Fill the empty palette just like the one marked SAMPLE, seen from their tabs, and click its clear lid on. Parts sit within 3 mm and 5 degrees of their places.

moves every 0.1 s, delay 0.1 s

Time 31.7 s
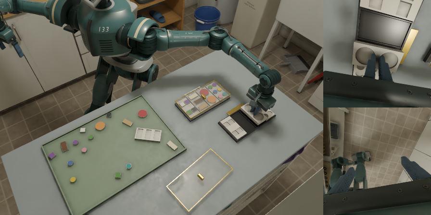C553 R321701486501600500412501547110e308677552 L602731418501600499444501583009e560677481

L500507500500500500500
L499505500
L499505500
L500504500
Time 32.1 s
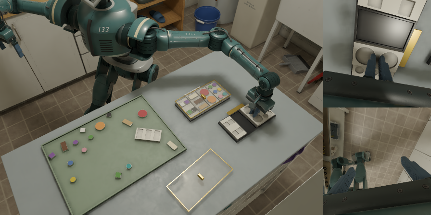C553 R321701486501600500412501547110e308677552 L602734418501600499445501583009e560677481

hold
hold
L500500500500500500514
L500500500500500500509
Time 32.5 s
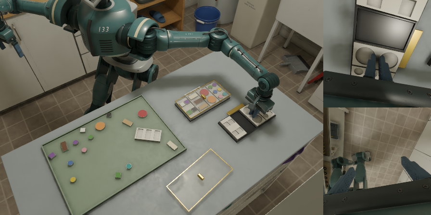C553 R321701486501600500412501547110e308677552 L602735418501600499445501583009e560678481

hold
hold
L500496500
L501490500
L496483499500499500500
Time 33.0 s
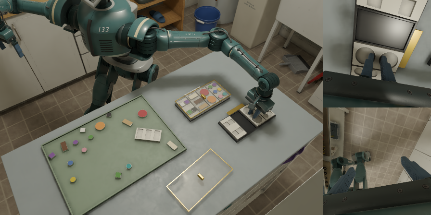C553 R321701486501600500412501547110e308677552 L602734418501600499445501583018e560677481

L488477498500498500500
L477479495500496500540
L466488493500493500540e499501509
L454496490501490500540e499503508
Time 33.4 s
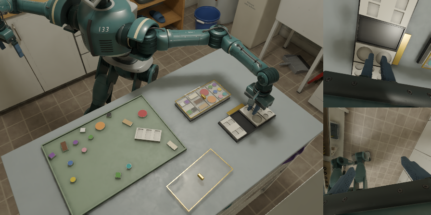C553 R321701486501600500412501547110e308677552 L597726417501600499442501581021e559675483

L445499488500488500532e499503507
L440500487500488501500e499504504
Re500501499 L438500487500487501500
L438500487501487501500
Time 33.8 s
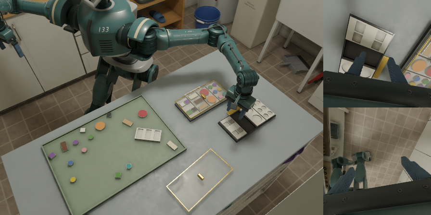C553 R321701486501600500412501547110e308677553 L572725411501600499428502569061e559677486

L438501487501487501500
L438500486500487501500
L438501486500487501500
L438500486500488501500
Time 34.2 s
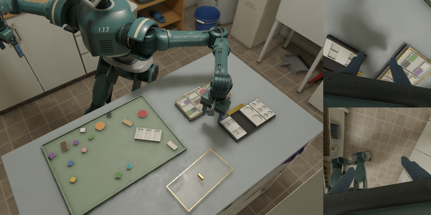C553 R321701486501600500412501547110e308678552 L545725405501600499416501554062e560676478

L438500486500488501500e500499464
L438500486500487500500e498500458
L438500486500487500500e495499453
L439500486500487501500
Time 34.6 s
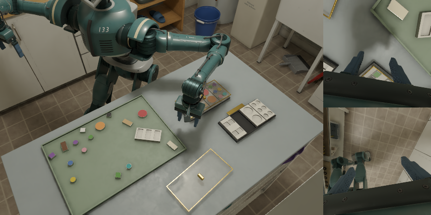C553 R321701486501600500412501547110e308678552 L519725400501600499408501538062e559675461

L439500486500487501500
L443500487500488501500
L449502489499489501500
L460506491499491500500
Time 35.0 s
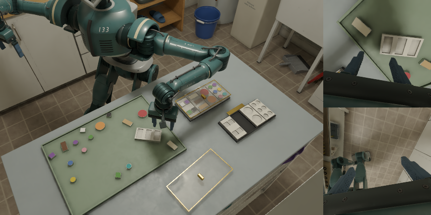C553 R321701486501600500412501547110e308678552 L494725394500600500402500521062e552674439

L472511494500494500500
L484511496500496501500
L494506498
hold
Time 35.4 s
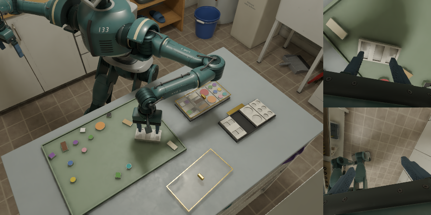C553 R321701486501600500412501547110e308678552 L483729392500600499401500513062e548674432

L500500500
hold
hold
L500508500
L500515500
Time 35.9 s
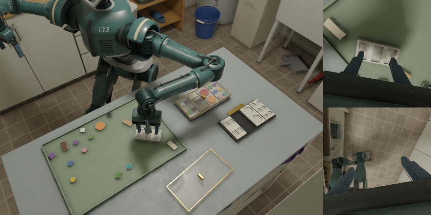C553 R321701486501600500412501547110e308678552 L483729392499600499401499513062e548674432

L500515500
L500511500
hold
L500502500
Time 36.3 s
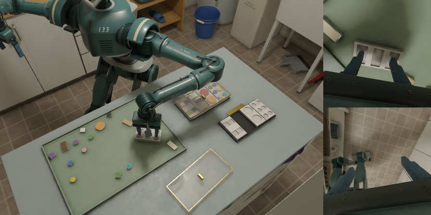C553 R321701486501600500412501547110e308678552 L483735392499600499401499513062e548675432

hold
L500500500500500500480
hold
hold
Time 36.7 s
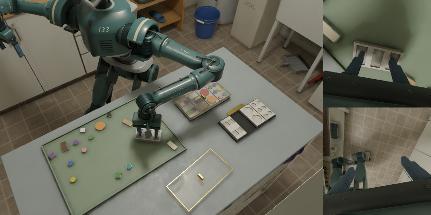C553 R321701486501600500412501547110e308678552 L483735392499600499401499513054e548675432

hold
hold
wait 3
L500493500
L501485501500501500500
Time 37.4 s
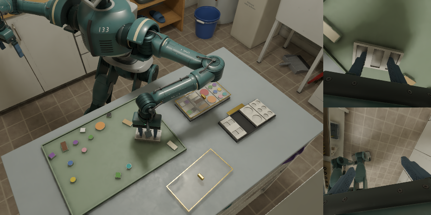C553 R321701486501600500412501547110e308678552 L483735392499600499401499513050e548675432

L508478502500502500500
L517476503500504499500
L529481504500507500500
L540488507501509500500
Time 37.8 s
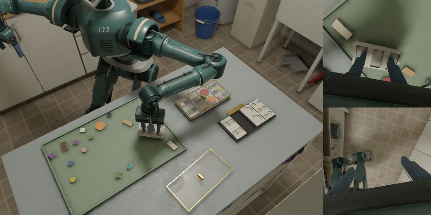C553 R321701486501600500412501547110e308678552 L490725393499600499402500519050e551674438

Re501500500 L551495509501511500500e519504544
L558498510500513500500e517506549
L561500510500514500500e513505549
L561500510500515499500e509503545
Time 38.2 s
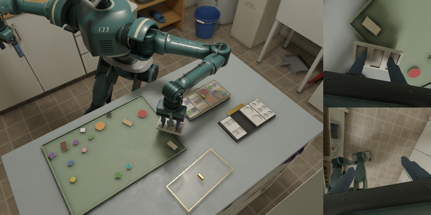C553 R321701486501600500412501547110e308678552 L514724397499600499407499536050e559676458

L561500510500515499500e505503540
L562501510500514499500e503503537
L562501510500514499500e501502531
L561500510500515499500e500500526
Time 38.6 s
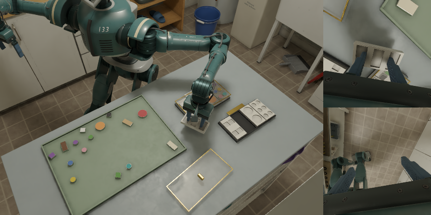C553 R321701486501600500412501547110e308678552 L540724401500600499416500555050e560677474

L561499510500515499500e499501519
L562500510500515500500
L562501510500514500500
L561501509500514499500
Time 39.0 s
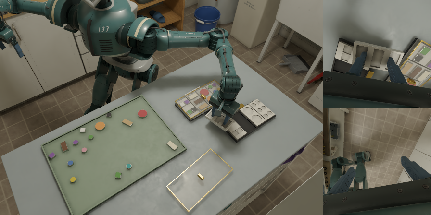C553 R321701486501600500412501547110e308677552 L567724406499600500430500571050e560677481

L554505508500513498500
L546510506500511499500
L534514504500508499500
L523514502499506499500
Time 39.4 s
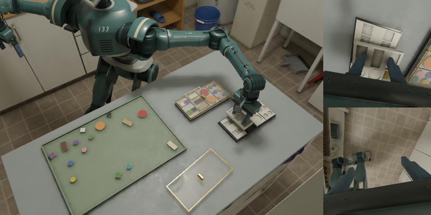C553 R321701486501600500412501547110e308677552 L587728409500600500442500581050e560676480

L511509501e500506499
hold
hold
hold
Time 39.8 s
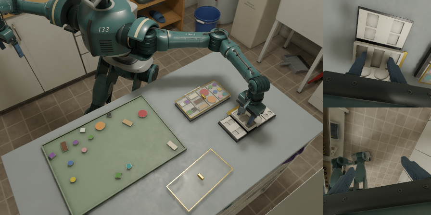C553 R321701486501600500412501547110e308678552 L589730409501600499444501583050e560677480

hold
L500505499
L500509499500500501500
L500510500
L500507500
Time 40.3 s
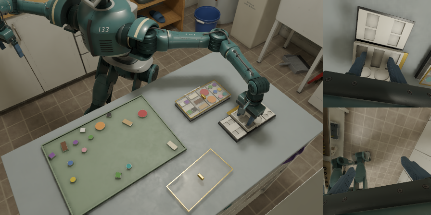C553 R321701486501600500412501547110e308678552 L589732409501600499444501583050e560678479

L500505500
L500505500
hold
hold
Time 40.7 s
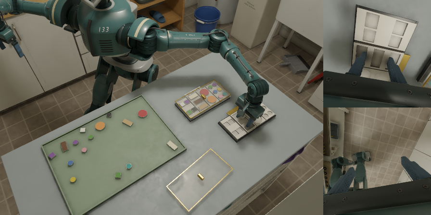C553 R321701486501600500412501547110e308678552 L589735409500600499444501583050e560678479

hold
L500500500500500500515
L500500500500500500506
hold
hold
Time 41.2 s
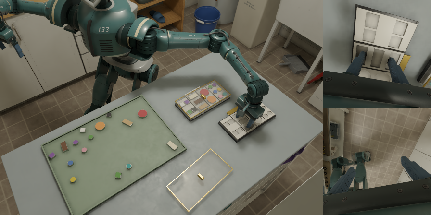C553 R321701486501600500412501547110e308678552 L589735409500600499444501583056e560678479

L500497500
L500490500
L496482499
L488477497500498500500
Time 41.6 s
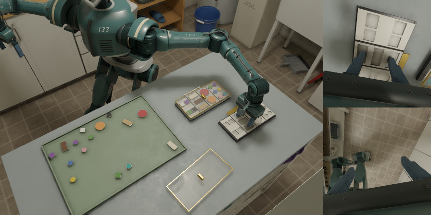C553 R321701486501600500412501547110e308678552 L589731409500600499444501583056e560677479

L476479494500496500471
L464487491501493500500
L451495489501491500500e500502499
L440499488500489500500e500504497
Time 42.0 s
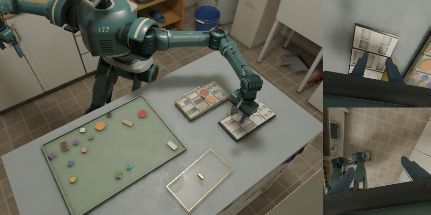C553 R321701486501600500412501547110e308678552 L574725405501600500437501577033e560676480

L434500489500488500500e500504493
Re500499501 L432500491500488501500
L431501493500488501500
L431501495501487501500
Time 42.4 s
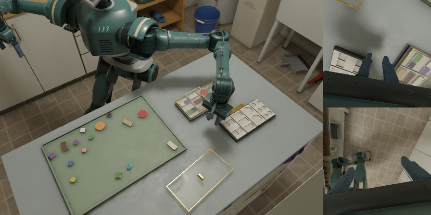C553 R321701486501600500412501547110e308677553 L549725402501600499426501567027e560677477

L430500497501487500500
L430500499500488500500
L431500501500488501500
L432500503500488501500
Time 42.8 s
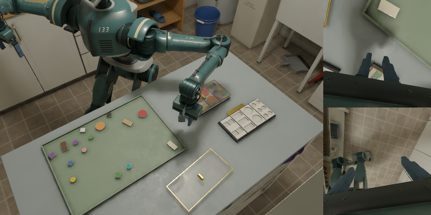C553 R321701486501600500412501547110e308678552 L516725401501600500413501550027e559675463

L432500505500488501500
L433500507500488501500
L434500509500487501500
L434500510500487501500
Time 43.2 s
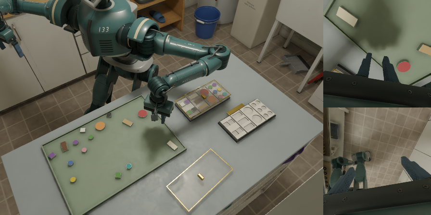C553 R321701486501600500412501547110e308678552 L488725404500600500406500534027e553674442

L436500511500488501500
Re499500500 L437500513500488500500e459495443
L439500514500487500500
L441500514499487501500
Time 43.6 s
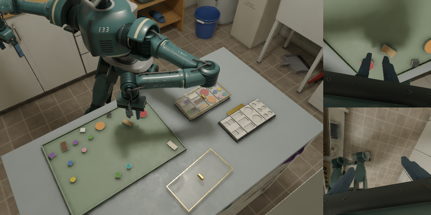C553 R321701486501600500412501547110e308678552 L464725409500600500402500519027e541673423

L445502515500488501500
L453505514500490501500
L463509511500492501500
L475514508500494501500
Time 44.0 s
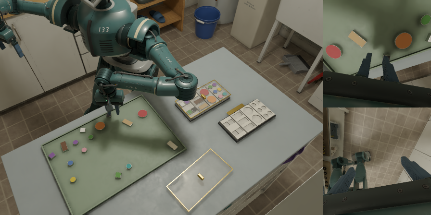C553 R321701486501600500412501547110e308678552 L442727416500600500400500503027e519672405

L485512504500496501500
hold
L499501500
hold
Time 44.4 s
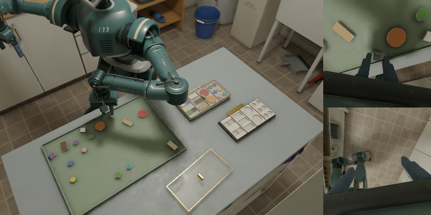C553 R321701486501600500412501547110e308678552 L437730417499600500400499498027e511673401

hold
hold
L500508500
L499515500
L499515500
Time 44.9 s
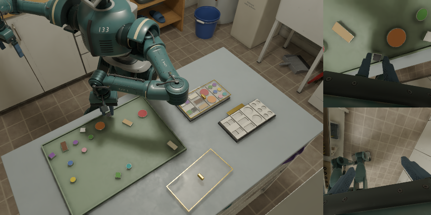C553 R321701486501600500412501547110e308678552 L437733417499600500400499498027e511675401

L500510500
L501506501
hold
hold
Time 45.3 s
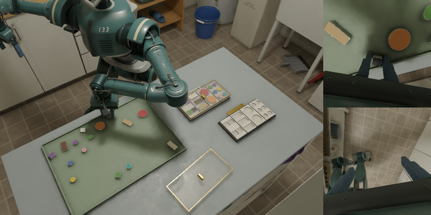C553 R321701486501600500412501547110e308678552 L437736417499600500400499498027e511676401

L500499500500499500486
hold
hold
hold
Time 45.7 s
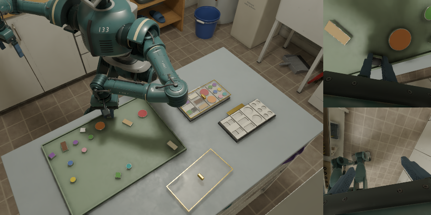C553 R321701486501600500412501547110e308678552 L437736417499600500400499497021e511676402

hold
hold
L500493500e499492499
L501486499e500490500
L505481497
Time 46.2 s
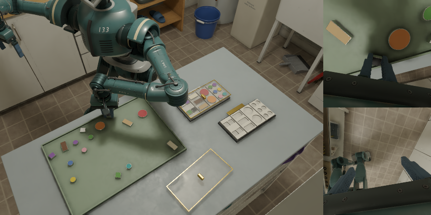C553 R321701486501600500412501547110e308678552 L437734417499600500400499497021e511675401

L513481494500499500500
L524487490500497499500
L534495486500495499500
L545500483500494500500
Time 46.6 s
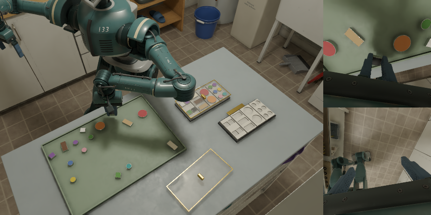C553 R321701486501600500412501547110e308678552 L444728414499600500400499494021e518672404

L552500481500494500500
L556500481500493500500
L557500481500493499500
L559500481500493499500
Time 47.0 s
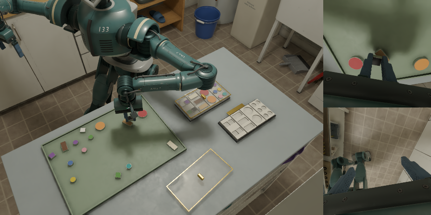C553 R321701486501600500412501547110e308678552 L467728406499600500401499484021e539673420

L560500483500493499500
L562500485500493500500
L562500486500493500500e521504546
Re500502499 L563500487500493499500e515506543
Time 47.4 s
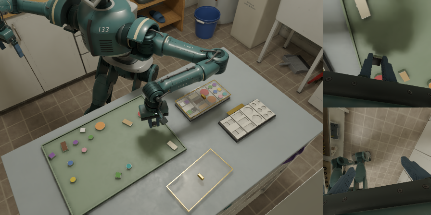C553 R321701486501600500412501547110e308678552 L493728398499600500403499475021e553674441

L564500488500494499500
L566500490500494500500
L566501492500493499500
L566500494499493499500e504502526
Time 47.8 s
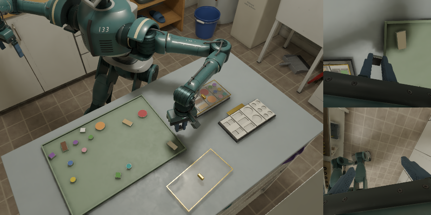C553 R321701486501600500412501547110e308678552 L524728393500600500407499464021e559675461

L566500496500493499500e503503521
L567500498500493500500e502502517
L567500499500493499500e501500512
L567500501500493499500e500501507
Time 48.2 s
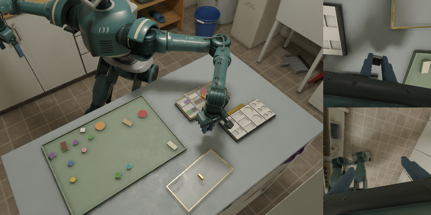C553 R321701486501600500412501547110e308679552 L553728393500600499411499455021e560676468

L565500503500493499500
L558500505500494499500
L549501505500495499500
L536506503499496499500
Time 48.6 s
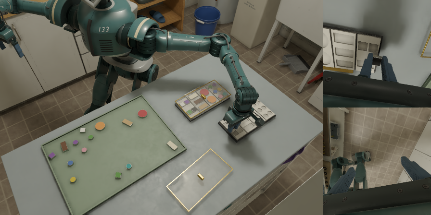C553 R321701486501600500412501547110e308678552 L578728395500600500415500447021e560675468

L523512502
L511509500500499499500
L503503499
hold
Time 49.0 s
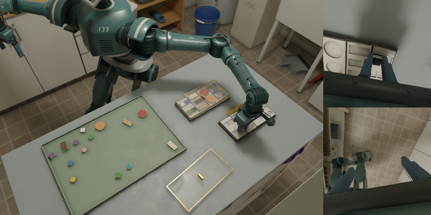C553 R321701486501600500412501547110e308678552 L585731396501600500417500445021e560676468

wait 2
L500501500
L500503500
L500504500
L499505499
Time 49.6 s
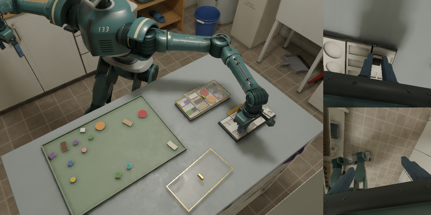C553 R321701486501600500412501547110e308678552 L585732396501600500417501445021e560676468

L499505499
L500505500
hold
hold
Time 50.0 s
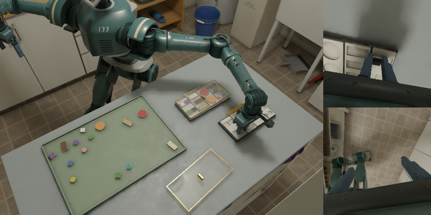C553 R321701486501600500412501547110e308678552 L584734395501600499417500445021e560676467

hold
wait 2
L501501500500500500514
L501501500500500500504
hold
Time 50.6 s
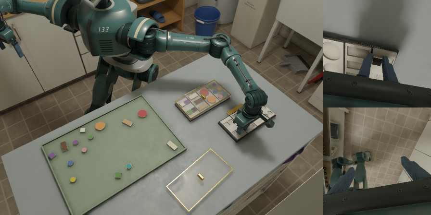C553 R321701486501600500412501547110e308678552 L585734396501600499417500445026e560676468

L499495499
L499488499
L493482498
L484482495500500500507
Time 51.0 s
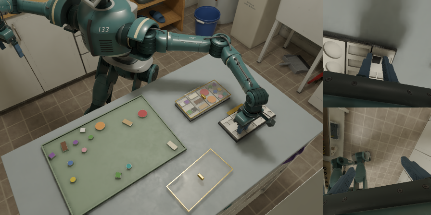C553 R321701486501600500412501547110e308678552 L583729395501600499416500445025e560675468

L471488491e500501497
L459495487e500502495
L447499483e499501490
L438500481e498501484
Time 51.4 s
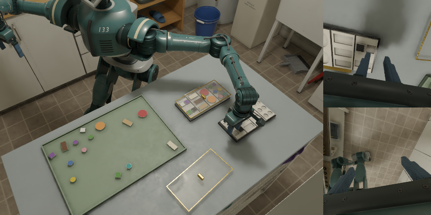C553 R321701486501600500412501547110e308679552 L567726390501600499417500445032e560675466

L434500480e497500478
L433500480e495499473
L433500480e493499468
L433500479
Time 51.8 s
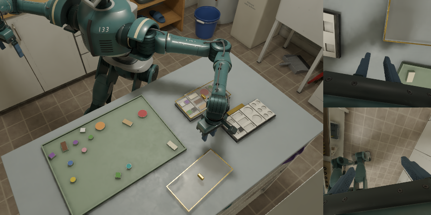C553 R321701486501600500412501547110e308678552 L538726381501600499417500445032e558675455

L434500479
L434500479
L433500479
L433500479500500500500
